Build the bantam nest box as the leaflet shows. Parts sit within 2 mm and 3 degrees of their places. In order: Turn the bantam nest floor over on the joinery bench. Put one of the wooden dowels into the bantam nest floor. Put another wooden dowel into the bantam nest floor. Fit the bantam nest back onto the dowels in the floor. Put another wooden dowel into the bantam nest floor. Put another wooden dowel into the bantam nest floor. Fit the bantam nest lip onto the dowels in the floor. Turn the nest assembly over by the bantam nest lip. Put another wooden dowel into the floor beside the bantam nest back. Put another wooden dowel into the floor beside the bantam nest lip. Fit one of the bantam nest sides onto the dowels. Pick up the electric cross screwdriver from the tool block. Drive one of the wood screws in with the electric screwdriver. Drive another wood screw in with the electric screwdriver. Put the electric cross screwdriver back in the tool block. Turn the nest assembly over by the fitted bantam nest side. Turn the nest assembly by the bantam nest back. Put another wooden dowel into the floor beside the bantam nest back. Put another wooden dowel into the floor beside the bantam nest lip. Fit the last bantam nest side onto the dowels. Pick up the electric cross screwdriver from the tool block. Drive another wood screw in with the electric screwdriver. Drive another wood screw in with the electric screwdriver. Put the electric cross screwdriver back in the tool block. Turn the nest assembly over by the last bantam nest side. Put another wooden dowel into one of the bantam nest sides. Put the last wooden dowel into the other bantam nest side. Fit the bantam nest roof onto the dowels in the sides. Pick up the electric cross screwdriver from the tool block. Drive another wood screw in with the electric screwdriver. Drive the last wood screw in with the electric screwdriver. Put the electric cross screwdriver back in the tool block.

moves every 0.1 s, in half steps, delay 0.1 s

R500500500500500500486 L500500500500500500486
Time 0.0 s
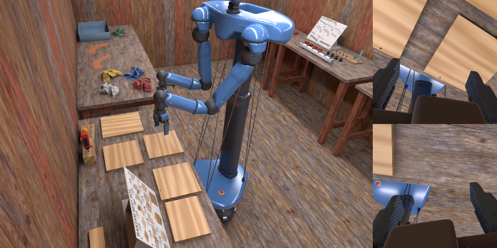C536 R462776687500600500440500580094e539737697 L469757584500600500440500580094e543723599

R492500483500488500500 L494496493495502497500
R479500459500470500500 L483490483487504494500
R467500438500456500500 L473486474483504490500
R461502424500448500500 L467482467479506488500
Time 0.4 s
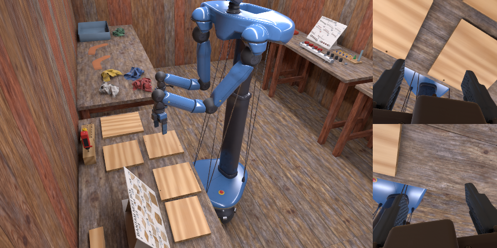C536 R458776679500600500425499566080e533737697 L465755581505600492442509581080e538720599

R459502419500444500500 L466476464476508484500
R459500419498444499500 L467470462473508483500
R459500419498442499500 L468466461471508482500
R460500421498442499500 L470466461473508483500
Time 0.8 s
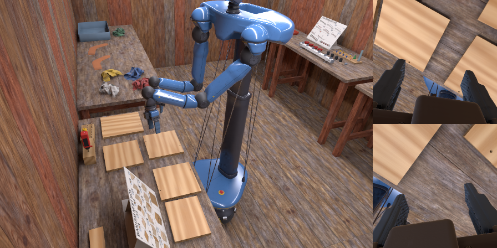C536 R449777660500600500404500528080e519737692 L458749573516595472450533580080e526709600

R460500421500444500500 L470466464473508483500
R459500419499444502500 L470466464474510485500
R460502420497444501500 L475468468476510486500
R462500425498446499500 L478470472479508488500
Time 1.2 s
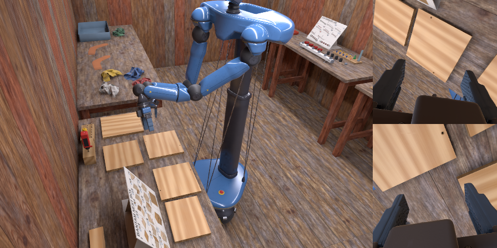C536 R440777643500600500401500484080e507735683 L452742565525584453460554575080e516697601

R467498434500454500500 L482474476482508491500
R473500445499462502500 L487478481484508492500
R483500466499476502500 L493486488489504495500
R494498489498490499500 L498492495
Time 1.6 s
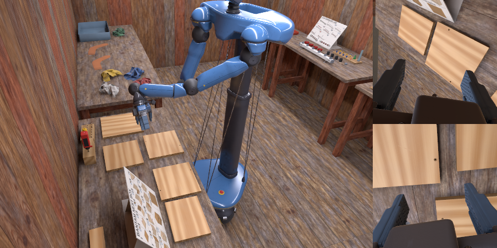C536 R433777630500600501410500456080e498731675 L448738560528577442468564569080e512690602

R500498500498498499500
hold
R502500501
hold
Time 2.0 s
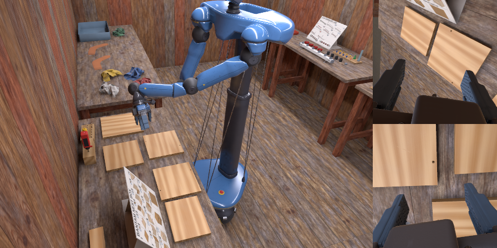C536 R433777630500600500410500455080e498731676 L448737560527577442467564569080e512690602

hold
B503499499
B507498497
L497500501 B512497495
B516496494
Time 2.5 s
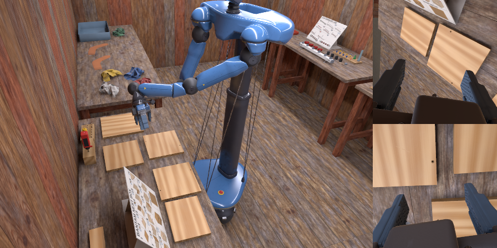C536 R432777631500600500410500456080e496731675 L446737560527577442468564569080e509690601

B521495493
B524494492
B527494490
B528493489
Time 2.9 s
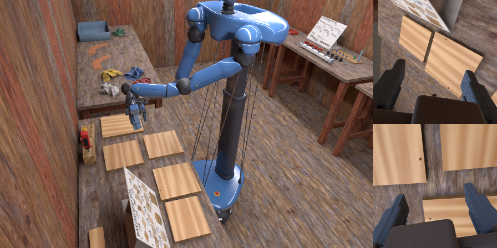C536 R423777630500600500409500458080e489731674 L436737560526577441469564570080e500690599

B530493489
B530492489
B531492488
B530492488
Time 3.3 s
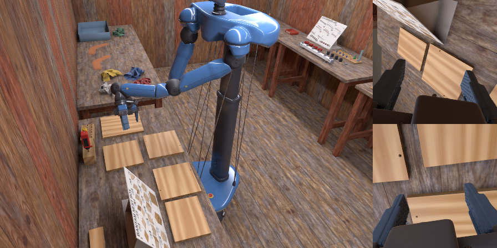C536 R408777630500600500408500461080e474731671 L418737559524577440472564571080e482690596

B529493489
B527494490
B524494491
B521495492
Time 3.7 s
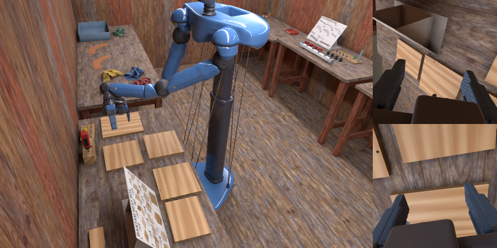C536 R396777631500600500407500464080e465731669 L404738559522577440474564572080e471690595

B517496494
B513497495
B509498496
hold
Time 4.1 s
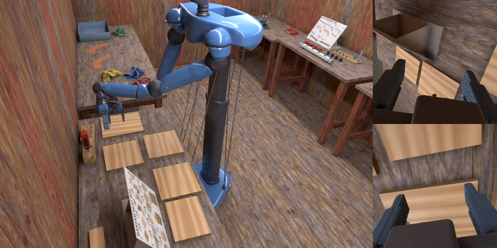C536 R387777631500600500406500466080e457731668 L393738560521577439476564573080e461690593

hold
hold
hold
hold
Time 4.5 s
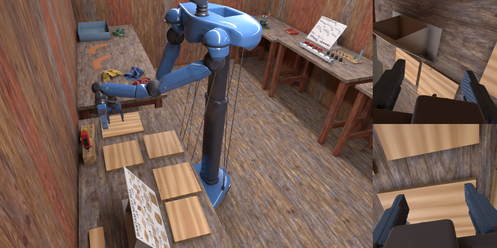C536 R387777631500600500406500466080e457731668 L393737560520577439476564573080e461690593

hold
hold
R500504500 L500504500
R502514501e500516500 L502514501e500516500
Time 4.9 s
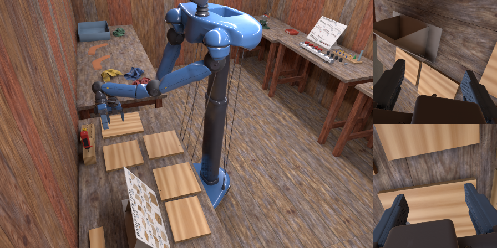C536 R387777631500600500406500466080e457731668 L393738560520577439476564573080e461690593

R502528501e500532500 L502528501e500532500
R502540501e500540500 L500540500e500540500
R498548499e500540500 L498548499e500540500
R498548499e500540500 L500548500e500540500
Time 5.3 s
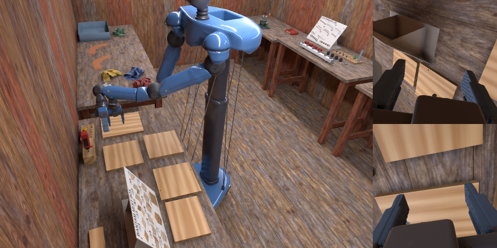C536 R387783631500600500406500466080e457737668 L393744560520577439476564573080e461696593

R500542500e500540500 L500542500e500540500
R502540501e500540500 L500540500e500540500
R502540501e500540500 L502538501e500540500
R500538500e500540500 L502538501e500540500
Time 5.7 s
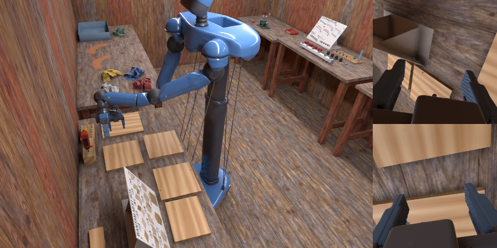C536 R387795631500600500406500466080e457748669 L393755560520577439476564573080e461707593

R500536500e500540500 L500538500e500540500
R500538500e500540500 L500538500e500540500
R500538500e500540500 L500536500e500540500
R500540500e500540500 L500540500e500540500
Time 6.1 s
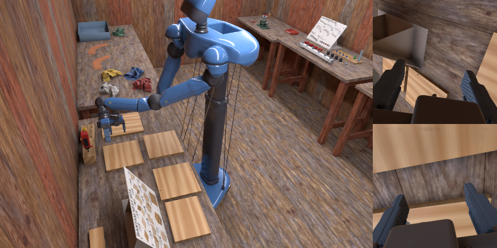C536 R387804631500600500406500466080e457757669 L393764560520577439476564573080e461716593

R500536500e500540500 L500538500e500540500
R500526500e498540499 L502526501e500542500
R500512500e498526499 L502512501e500528500
hold
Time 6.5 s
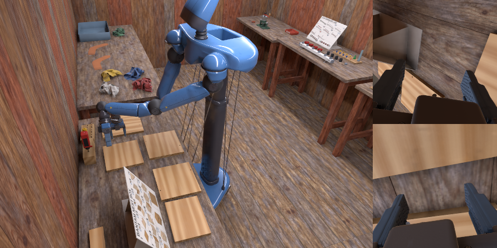C536 R387810631500600500406500466080e457764668 L393771560520577439476564573080e461723593

hold
hold
R502502501
hold
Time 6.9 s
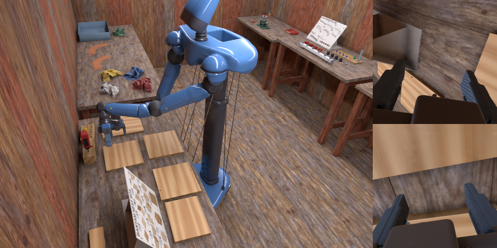C536 R387811631500600500406500466080e456765668 L393771560520577439476564573080e461724593

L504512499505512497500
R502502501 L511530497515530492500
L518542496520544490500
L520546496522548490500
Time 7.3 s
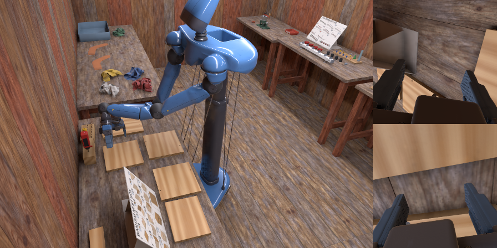C536 R387811632500600500406500466080e457765668 L395775560514580442490559580080e468735592

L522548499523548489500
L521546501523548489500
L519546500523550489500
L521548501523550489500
